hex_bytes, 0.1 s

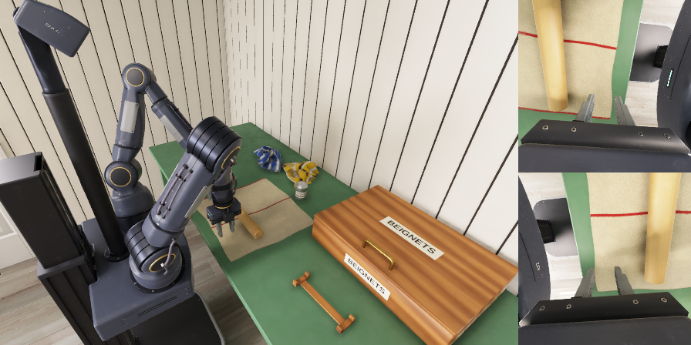R -124 730 735, 0 100 0, 85 0 52, 36. L -229 717 903, 0 100 0, -85 0 -53, 36. Base. Camera 794, 0 55 84, 100 1 0

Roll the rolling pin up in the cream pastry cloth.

7FB7FA848800800800ACD7FF80487F800800800ABF800800800
